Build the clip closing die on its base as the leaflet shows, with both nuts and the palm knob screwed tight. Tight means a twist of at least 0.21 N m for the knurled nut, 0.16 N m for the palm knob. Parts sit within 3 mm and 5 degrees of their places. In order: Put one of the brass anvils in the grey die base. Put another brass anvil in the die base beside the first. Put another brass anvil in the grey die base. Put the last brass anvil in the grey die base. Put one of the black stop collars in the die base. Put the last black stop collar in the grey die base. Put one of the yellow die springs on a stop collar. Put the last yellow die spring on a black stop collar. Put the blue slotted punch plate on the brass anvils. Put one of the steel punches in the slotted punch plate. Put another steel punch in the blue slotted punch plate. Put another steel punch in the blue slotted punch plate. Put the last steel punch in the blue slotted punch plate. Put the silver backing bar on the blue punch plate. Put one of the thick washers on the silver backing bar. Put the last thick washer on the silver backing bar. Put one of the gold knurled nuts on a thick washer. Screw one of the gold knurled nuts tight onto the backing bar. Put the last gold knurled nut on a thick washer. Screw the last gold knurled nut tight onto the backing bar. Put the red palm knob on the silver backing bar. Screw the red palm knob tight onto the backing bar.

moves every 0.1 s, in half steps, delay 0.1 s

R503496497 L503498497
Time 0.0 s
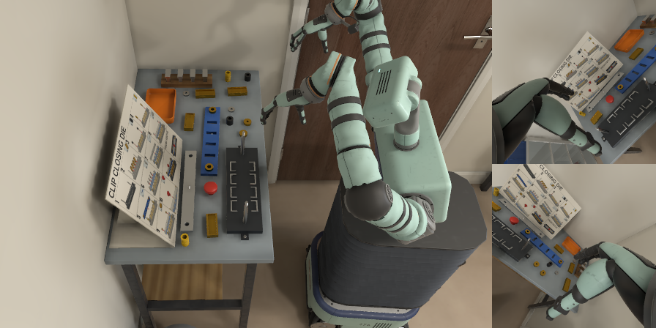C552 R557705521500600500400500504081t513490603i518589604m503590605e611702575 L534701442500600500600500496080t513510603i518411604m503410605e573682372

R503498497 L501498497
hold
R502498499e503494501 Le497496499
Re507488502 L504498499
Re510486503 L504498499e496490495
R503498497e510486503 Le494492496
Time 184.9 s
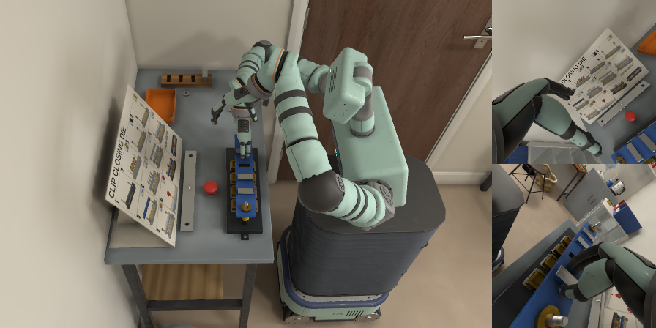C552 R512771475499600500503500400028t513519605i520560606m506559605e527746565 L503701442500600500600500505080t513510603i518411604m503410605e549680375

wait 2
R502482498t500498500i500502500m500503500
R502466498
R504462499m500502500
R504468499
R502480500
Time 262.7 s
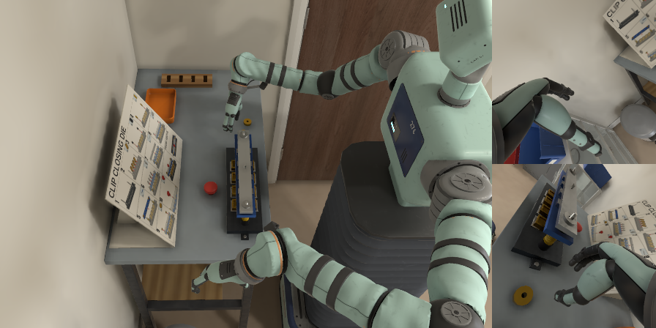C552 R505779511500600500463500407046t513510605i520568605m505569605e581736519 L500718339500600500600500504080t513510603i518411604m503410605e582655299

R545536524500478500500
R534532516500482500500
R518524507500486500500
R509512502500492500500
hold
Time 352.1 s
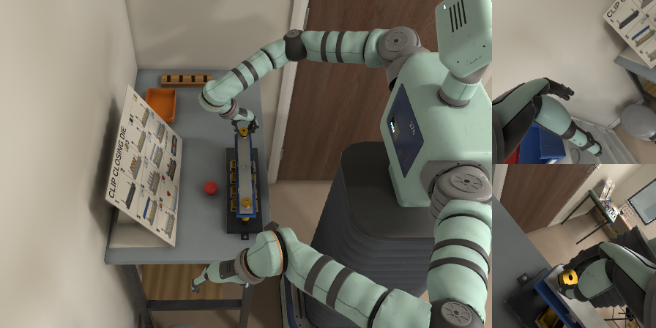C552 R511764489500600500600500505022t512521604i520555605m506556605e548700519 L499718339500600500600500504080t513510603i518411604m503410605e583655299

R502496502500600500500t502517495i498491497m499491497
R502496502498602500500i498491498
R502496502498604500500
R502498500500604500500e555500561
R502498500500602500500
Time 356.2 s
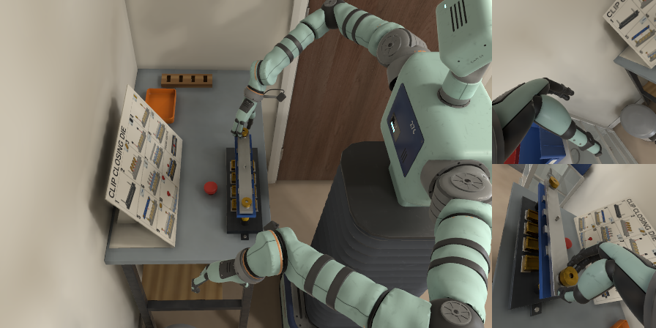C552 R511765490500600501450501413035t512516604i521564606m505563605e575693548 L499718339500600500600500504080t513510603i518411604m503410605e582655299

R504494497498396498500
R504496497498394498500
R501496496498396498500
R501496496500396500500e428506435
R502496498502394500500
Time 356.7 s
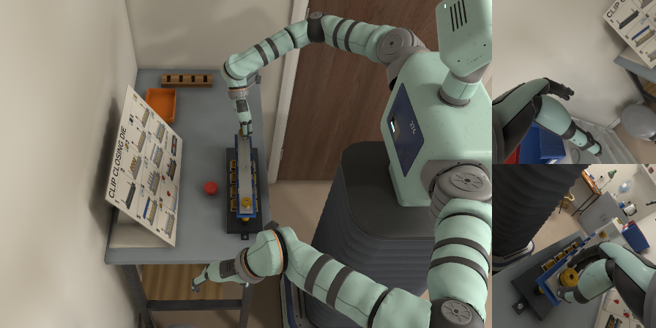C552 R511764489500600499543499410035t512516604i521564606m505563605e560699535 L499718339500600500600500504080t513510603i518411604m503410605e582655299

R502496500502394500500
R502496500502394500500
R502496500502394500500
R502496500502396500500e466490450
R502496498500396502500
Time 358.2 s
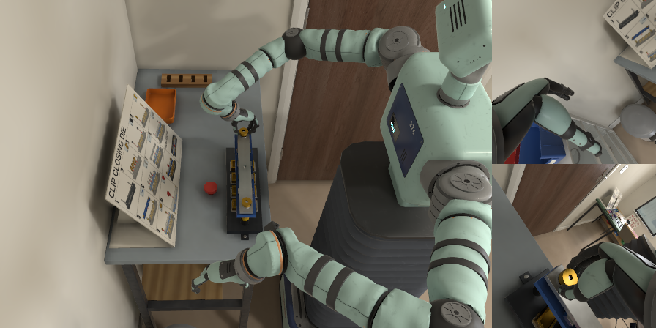C552 R511764489500600500595500530025t513520605i520557605m505558605e546698518 L500718339500600500600500504080t513510603i518411604m503410605e583655299

Rt500501500i500501500m501500500
R502498502500508500500t501508498i500497499m500497498
R502498502500520500500t501514497i499493499m500495498
R502498502500552500500t501509498i500496499m500497498
R502498502500584500500t502510498m500496499
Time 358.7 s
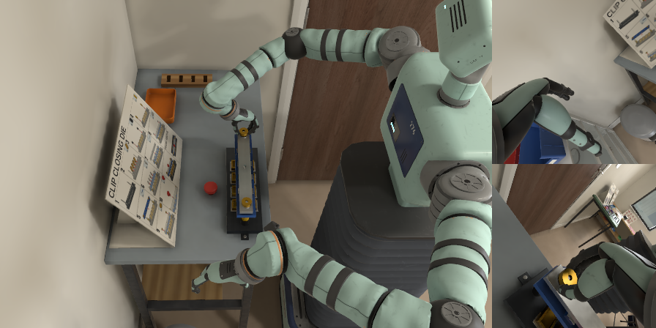C552 R511764489500600500598500518023t512521604i520556605m505556605e547698519 L499718339500600500600500504080t513510603i518411604m503410605e583655299

R504498501500600500500t502511497i499496499m500495498
R505498503500602500500t502513497i499495499
R503498504498602500500t503515496i499494499m500494498
R502496502498604500500t504517496i499494499m499493498
R504496501500604500500t504517495i499493498e557494564
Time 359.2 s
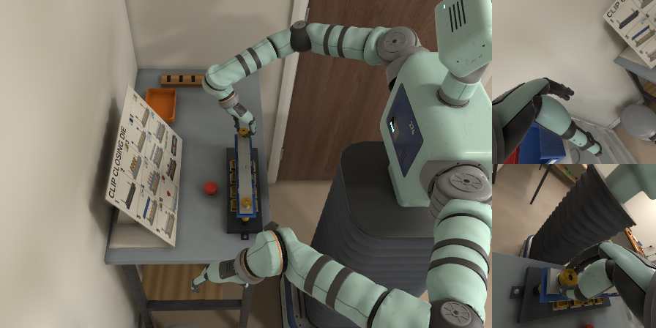C552 R511764489500600500573500431022t511521604i520556605m506556605e557698532 L499718339500600500600500504080t513510603i518411604m503410605e583655299

R505498503500604500500
R505498503498602500500
R504498501498602502500
R504498501500604502500e550466545
R505498503500602500500
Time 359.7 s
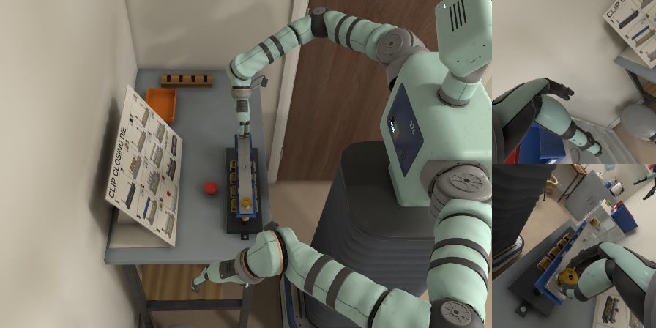C552 R511764489500600501483501401021t512522604i520556605m504556605e572693547 L500718339500600500600500504080t513510603i518411604m503410605e583655299

R504498501498592500500
R506498499498582500500e521488514
R506498497498582500500e536544507
R506498497500592500500
R504498501500602502500e526584485
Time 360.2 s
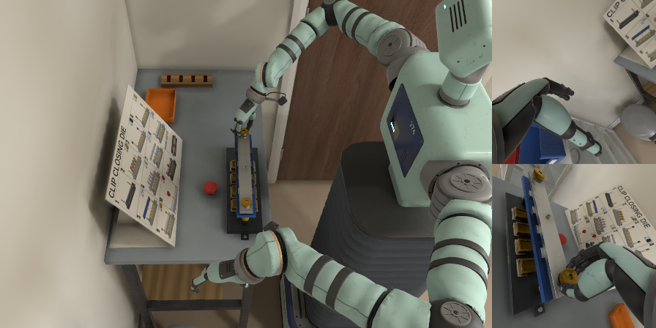C552 R511764489502600500415502447021t512523604i520557605m504556605e580696550 L499718339500600500600500504080t513510603i518411604m503410605e582655299

R502498500501606504500
R502498500503606504500t503515496i498490498m500492497
R502498500502604502500
R502498500502604500500
R502498500502604500500
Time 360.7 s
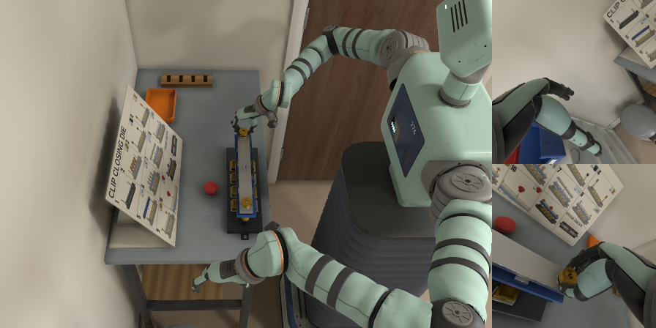C552 R511764489501600499409501542021t514522604i520557605m504555605e578718537 L500718339500600500600500504080t513510603i518411604m503410605e582655299

R502496500502582502500e478566419
R502496500504540501500
hold
R502498502502502500500
hold
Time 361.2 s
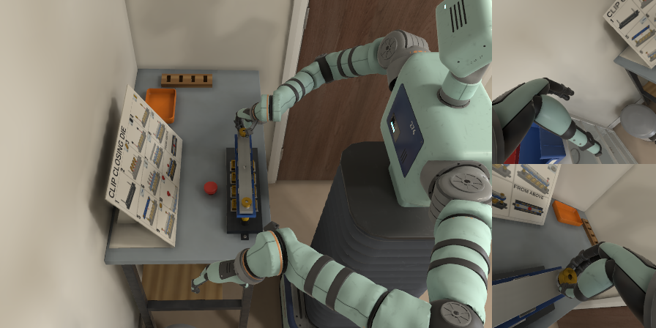C552 R511764489500600500438500579021t513522604i519556605m504555605e575727527 L500718339500600500600500504080t513510603i518411604m503410605e582655299

hold
Rt500509498i500495499m500497499
Rt500501500i500499500m500499500
R502496502498496500500t500499500i500501500m500501500
R502498502498486500500t500499500i499502500m500502500
R502498502500452500500t500498500i500502500m500502500
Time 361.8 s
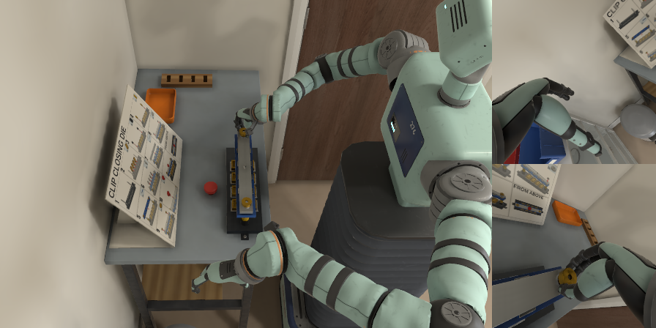C552 R511764489500600499436501577024t513520605i520558606m504556605e576726528 L500718339500600500600500504080t513510603i518411604m503410605e582655299

R502498500500416500500t500498500i500503500m500503500
R502496502500400500500t500496500i500504500m500506500
R502496502498396500500m501506500e524414571
R502496502498394500500i500502500m501504500
R502496502498394500500m501501500
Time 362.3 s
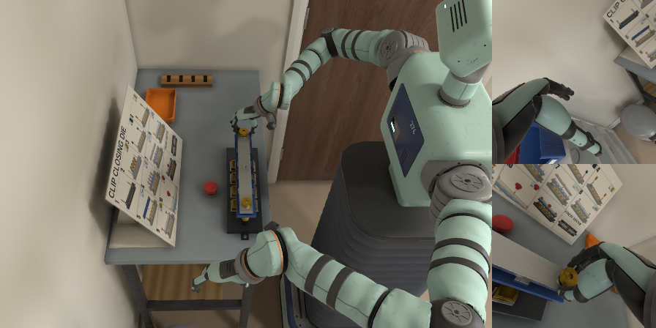C552 R511765489501600501400501506034t513516605i519563606m505563605e581706547 L500718339500600500600500504080t513510603i518411604m503410605e582655299

R502496500496398499500
R502496500496400499500e474420513
R500496502498408500500
R497494505498416502500t499500500
R499494504498414500500
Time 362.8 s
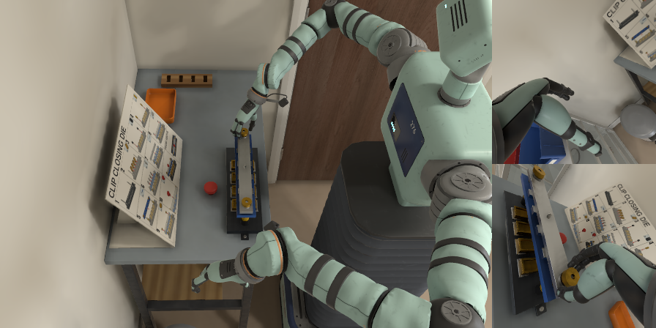C552 R512765489501600502435502424035t513516605i520563606m505563605e575689549 L499718339500600500600500504080t513510603i518411604m503410605e582655299

R500494500498404498500
R501494496496398499500
R501496496496396499500
R502496498500394500500
R502496498500396500500
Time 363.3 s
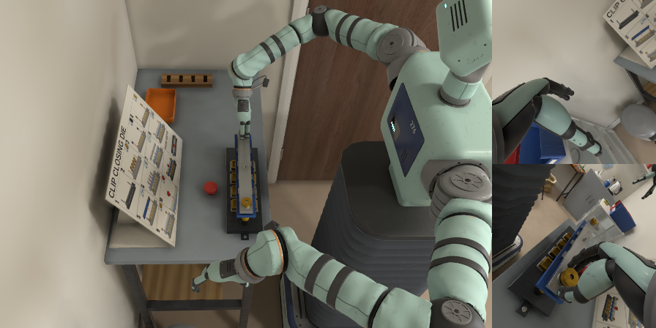C552 R511765489500600499521500402035t512516605i520563606m505563605e564697539 L500718339500600500600500504080t513510603i518411604m503410605e582655299

R502496498500396500500
R504496497502396500500e438498431
R504496499502396500500
R502496500502394500500
R502496500502394500500
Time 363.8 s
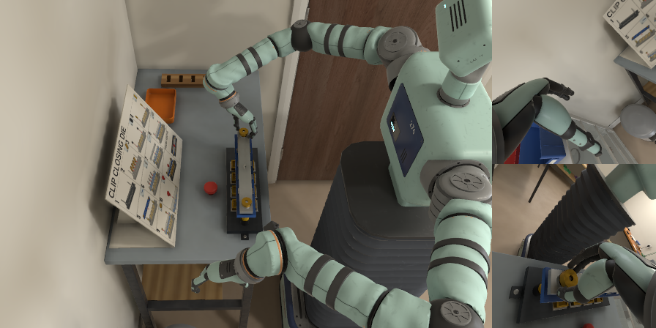C552 R511765489500600499593500463035t512516605i520563606m505563605e549698523 L499718339500600500600500504080t513510603i518411604m503410605e583655299

R502496500502396502500e472490459
R502496500502416502500
R502496500502456500500
hold
hold
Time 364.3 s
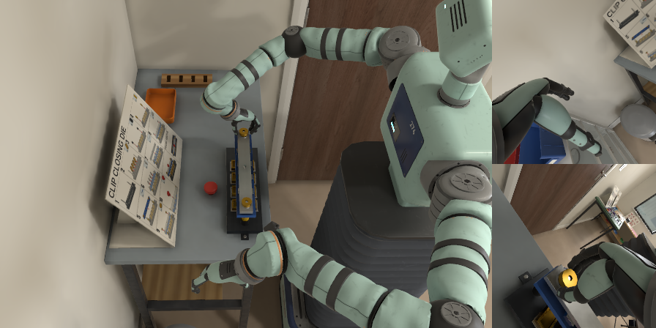C552 R511764489500600499595500530035t512516605i520563606m505563605e546696518 L500718339500600500600500504080t513510603i518411604m503410605e583655299

Rt500502500i500497500m500498500
Rt500505500i500494500m500495500
Rt500505500m500495500
Rt500505500i500494500m500495500
R502496502500502500500t500499500i500494500m500495500
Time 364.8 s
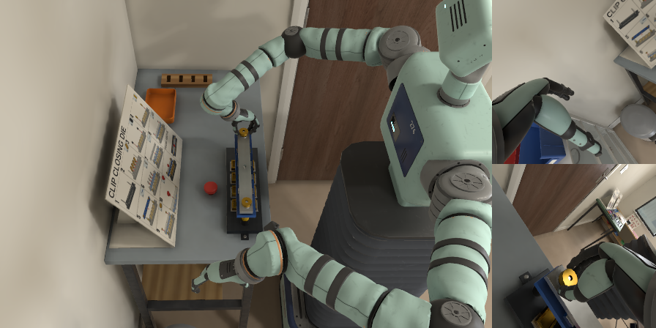C552 R511764489500600500595500530027t513519605i520558606m505559605e546696517 L499718339500600500600500504080t513510603i518411604m503410605e583655299

Ri500498500m500495500
R502498502500508500500t500503499i500498499m500500499
R502498502500520500500t501510498i500495498m500497498
R502498500500552500500t501516497i499492498m500494498
R502498500500584500500t502517496i499492498m499493498
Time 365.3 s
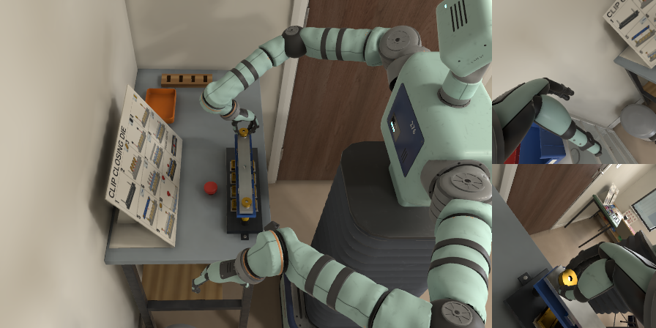C552 R511764489500600500598500518023t512520604i520555605m506556605e546696519 L500718339500600500600500504080t513510603i518411604m503410605e583655299

R502496502500598500500
R502496502500602500500t502516495i498491497m499492497
R502498502498602500500t502517495i498490497m500491497
R502498502498602500500
R502496502500602500500
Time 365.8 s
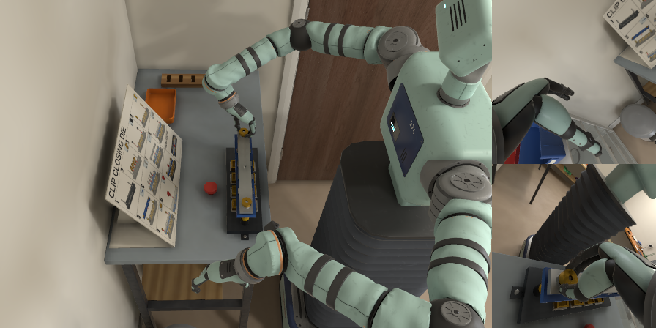C552 R511764489500600500572500431021t512521604i520555605m505556605e556697532 L500718339500600500600500504080t513510603i518411604m503410605e583655299

R502496502500602500500e559488564
R502498502500602502500
R503498504500602502500
R501498504498602502500
R501498506500602502500e533452532
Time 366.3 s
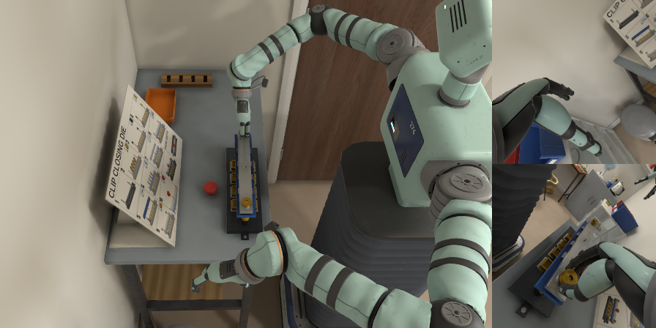C552 R511764489501600501483501401021t512521604i520555605m505556605e571692547 L500718339500600500600500504080t513510603i518411604m503410605e583655299

R503498506500592502500
R505498503498578500500e521488514
R506500501498578500500e537544511
R506500501500590500500
R505498503502600502500
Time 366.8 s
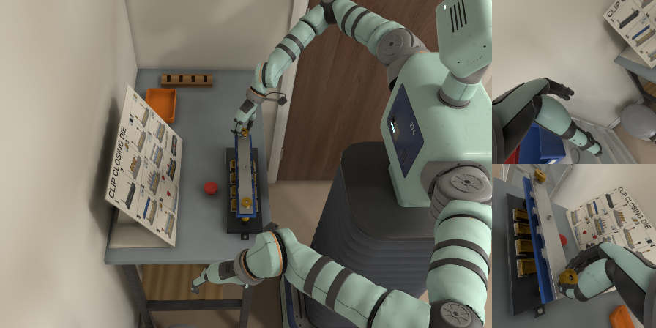C552 R511765489502600500416501446021t512522604i520555606m505557605e578693550 L499718339500600500600500504080t513510603i518411604m503410605e582655299

R503498504503604504500
R503498504503604504500
R503498504502604502500
R503498504502604500500
R505498503502602500500
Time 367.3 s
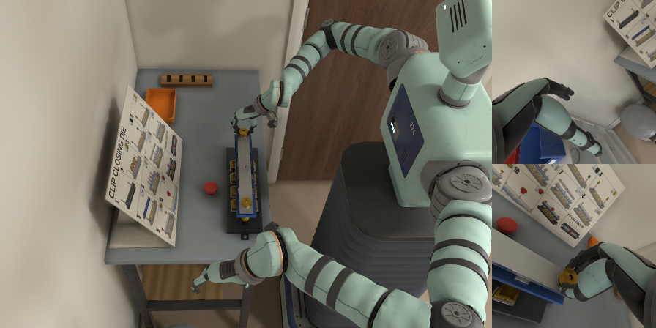C552 R511765489500600498408501540021t513522604i520555606m505556605e576714539 L500718339500600500600500504080t513510603i518411604m503410605e582655299

R504498501504586499500
R504496501504546499500
R504496501
hold
hold
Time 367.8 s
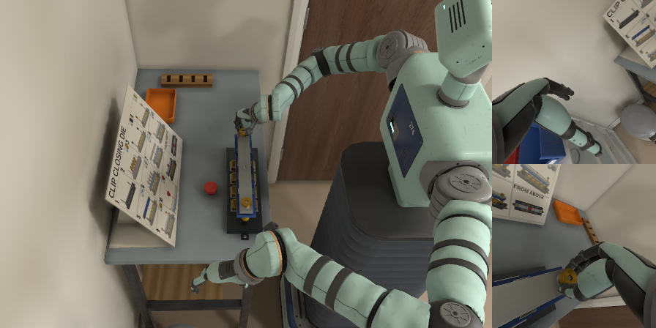C552 R511765489500600499439501579021t514521604i520555606m505556605e573723530 L499718339500600500600500504080t513510603i518411604m503410605e583655299

Rt500510498i499493498m500495498
Rt500502500i500499500m500499500
R504498501502496500500t500499500i500501500m500501500
R504498501502486500500t500499500i500502500m500501500
R502498502500448500500t500498500i500502500m500502500
R502498502500410500500t500498500i500502500m500502500
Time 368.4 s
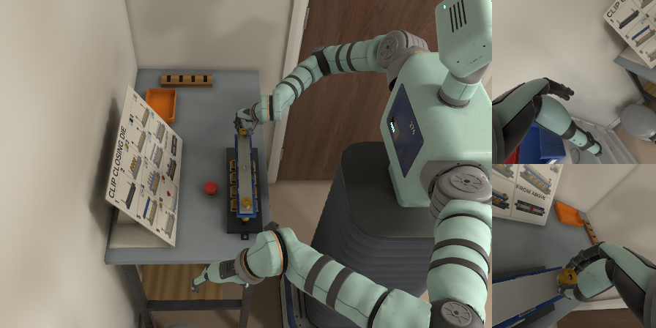C552 R511765489501600500431501573026t514519605i521558606m505558606e574719534 L500718339500600500600500504080t513510603i518411604m503410605e583655299

R502496502500392500500t499494500i499506500m500506500
R502496502498390500500t499496500m500505500e530414568
R502496502498388500500t499498500
R502496502498390500500i500501500
R500496500496402501500
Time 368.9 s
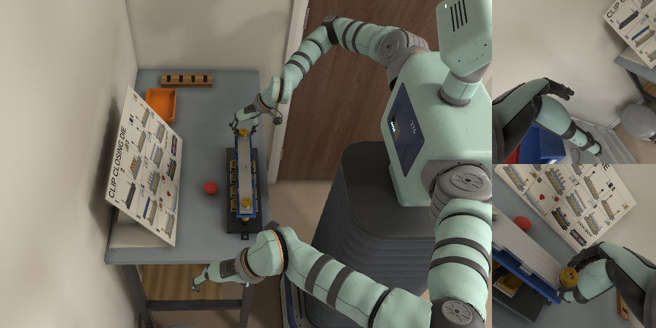C552 R512765489501600501402502481036t513515605i520564606m505563606e580698549 L500718339500600500600500504080t513510603i518411604m503410605e582655299

R500496500496414501500e475430507
R500494502498420500500
R499494504500424500500
R498494502498426500500
R500496500498418500500
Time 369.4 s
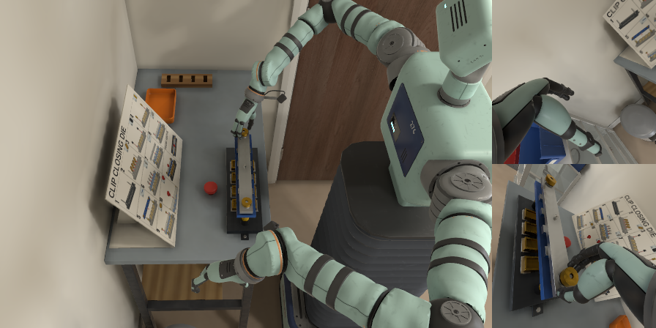C552 R511765490501600501444502417036t513515605i520564606m505563606e573687549 L499718339500600500600500504080t513510603i518411604m503410605e582655299

R502496498498404500500
R504496497498412500500
R502496498498450500500
R502496498
hold
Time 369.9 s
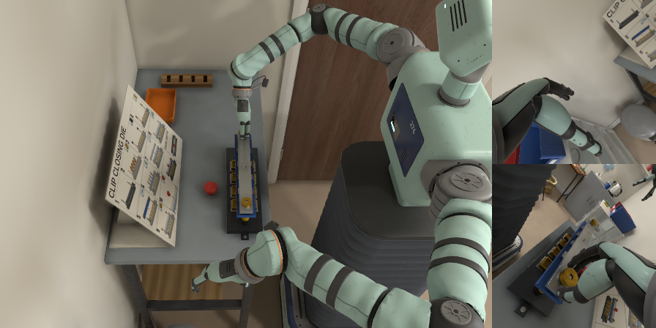C552 R511765489500600499505499400036t513515605i520564606m505563606e567694543 L499718339500600500600500504080t513510603i518411604m503410605e582655299

hold
Rt500505500i500494500m500495500
Rt500506500i500493500m500494500
Ri500493500m500494500
Rt500505500i500493500m500494500
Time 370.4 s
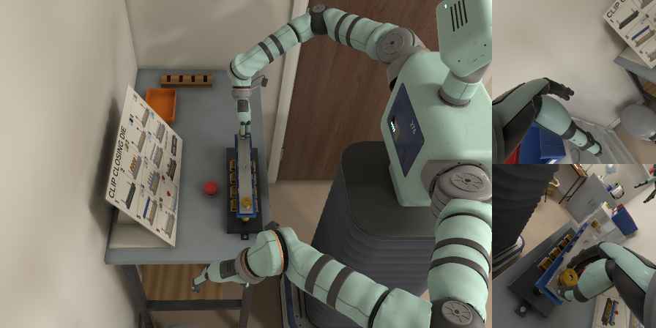C552 R511764489500600500505500400027t513519605i520558606m505559606e567694543 L500718339500600500600500504080t513510603i518411604m503410605e582655299

R502496500500502500500t500500499i500497499m500499499
Rt500507498i499495498m500496498
R502498502500508500500t501514496i499493497m500494497
R502496502500518500500t501518495i499491497m499492497
R502496502500550500500
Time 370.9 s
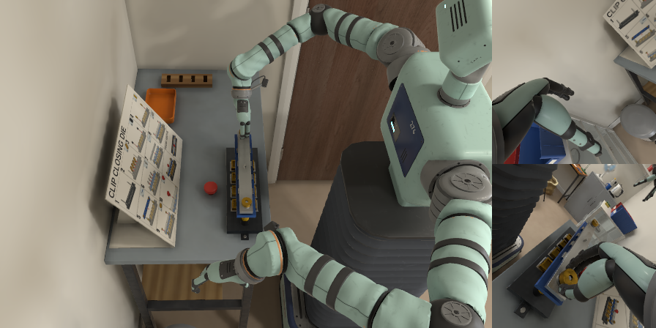C552 R511765489500600500500500400022t513521604i520556605m506557605e568693544 L500718339500600500600500504080t513510603i518411604m503410605e582655299

R502496502502580500500
R502496502502586500500i498491498m500492497
R502498502500578500500m500491497
R502498502498574500500t502515496e516490511
R504498499498574500500e535538512
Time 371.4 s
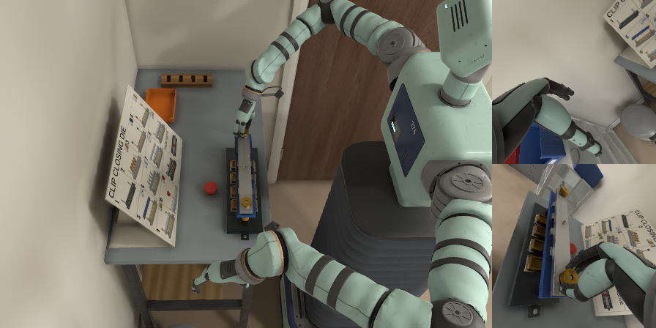C552 R511765489501600501437501423021t513522604i520556606m505557605e574687549 L500718339500600500600500504080t513510603i518411604m503410605e582655299

R502498502500578502500
R502498502500588502500
R502496502500596502500
R501496504500600502500
R503498504502600502500
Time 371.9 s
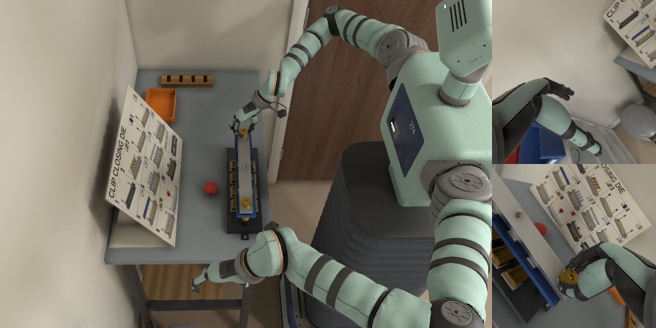C552 R511765489501600499400501493021t513523604i520556606m505557605e579704547 L500718339500600500600500504080t513510603i518411604m503410605e582655299

R503498504502600502500
R503498504502596500500
R502496502504566499500
hold
R505496503
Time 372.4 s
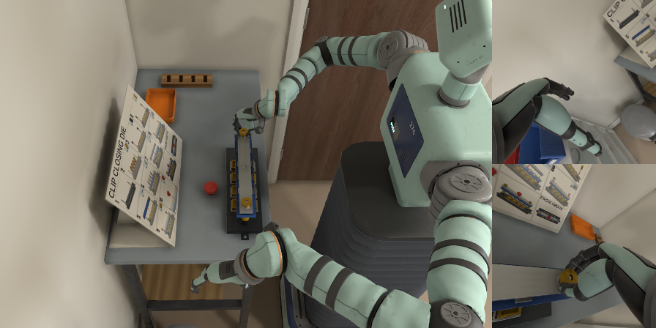C552 R511765489500600499422501563021t514522604i520555606m505557605e574719535 L499718339500600500600500504080t513510603i518411604m503410605e582655299

hold
R505496503500500500500t500513496i499492497m500493497
Rt500506499i499496499m500497499
Rt500499500i500501500m500501500
R504496501500496500500t500499500
R502498502500492500500t500498500i500502500m500502500
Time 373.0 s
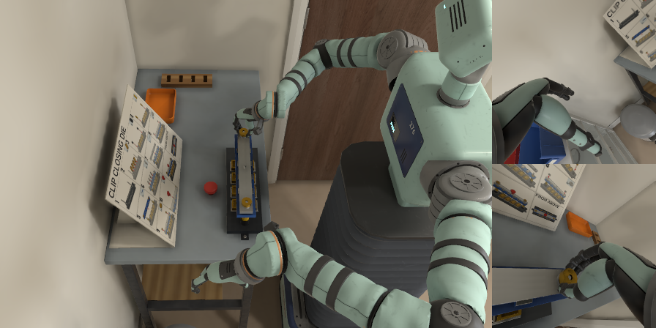C552 R511764489500600500422500563025t514520604i521557606m505558605e575719535 L500718339500600500600500504080t513510603i518411604m503410605e583655299

R502498502500462500500t500498500i500502500m500502500
R502498502500424500500t499496500i499505500m500504500
R502498502500404500500t499495500i499506500m500504500
R502496502498400500500t499497500i500504500
R502496502498398500500
